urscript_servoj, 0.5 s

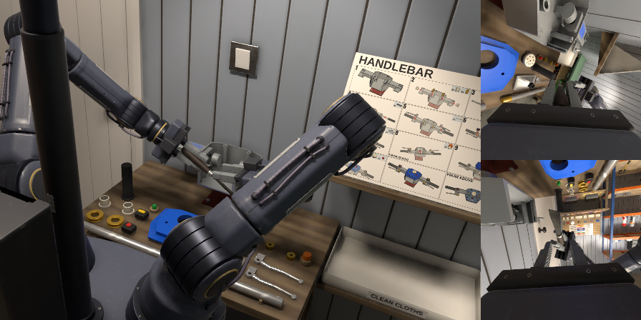R joints 24 41 15 110 62 56 36, 457 -58 225, 12 97 -23, -99 13 0, 36. L joints 8 37 10 108 58 41 -27, 479 17 218, 16 -86 -49, 29 -43 85, 21. Torso joints 560. Base. Camera -473 -458 850, 81 31 -50, 40 -91 9
servoj([0.4130, 0.7100, 0.2584, 1.9124, 1.0774, 0.9847, 0.6202]) # right
rq_move(171) # right
servoj([0.1402, 0.6418, 0.1767, 1.8874, 1.0180, 0.7142, -0.4796]) # left
rq_move(207) # left
set_torso([0.560])
set_base([0.000, 0.000, 0.0000])

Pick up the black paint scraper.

servoj([0.3863, 0.7453, 0.2730, 1.9005, 1.0985, 0.9565, 0.6153]) # right
servoj([0.1407, 0.6418, 0.1776, 1.8870, 1.0172, 0.7154, -0.4781]) # left
rq_move(254) # left
set_base([0.000, 0.000, -0.0001])
